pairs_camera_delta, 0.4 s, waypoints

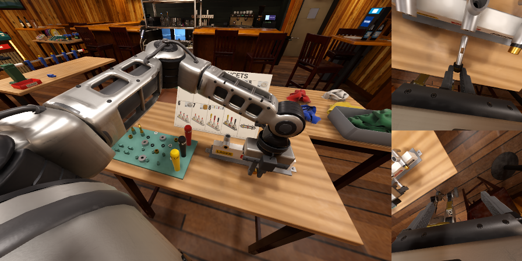R 423 88 127, 0 74 67, 82 38 -42, 110. L 188 131 413, 0 74 67, 96 18 -20, 17. Base. Head 34 42. Camera 461, 0 -74 -67

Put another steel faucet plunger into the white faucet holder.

R: position x=+0 y=+0 z=+0 | L: position x=+1 y=-3 z=+2 rotation rx=+0.0 ry=+1.8 rz=-1.0 grip=-17 | base forward=+0 left=+0 turn_left=+0.0 | head pan=-0.1 tilt=-0.1
